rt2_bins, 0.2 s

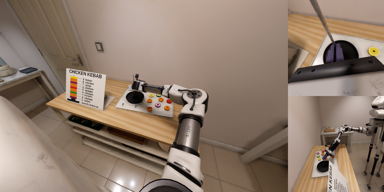R 819 476 130, 59 56 -58, 69 -72 0, 5. Base. Camera 244 43 608, 67 39 -63, 50 -86 0

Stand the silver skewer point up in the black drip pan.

0 128 128 124 128 128 128 255 128 128 128
